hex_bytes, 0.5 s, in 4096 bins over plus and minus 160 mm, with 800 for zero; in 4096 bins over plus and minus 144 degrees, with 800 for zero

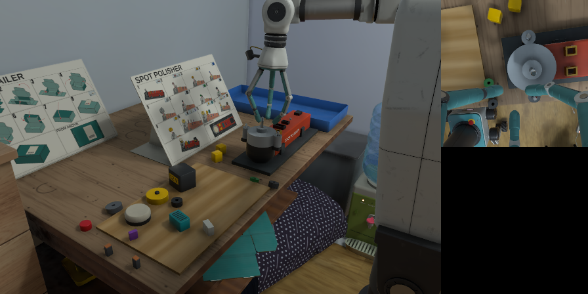R 137 381 979, -4 100 -5, 95 6 32, 37, tips 0 -25 199, 21 12 199, -22 13 199. Base. Camera 1297, 0 44 90, 100 0 0

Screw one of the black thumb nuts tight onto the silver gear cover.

45B7AAC0788C7D0691C518008008007FB7F17FD8197F37FD800800800
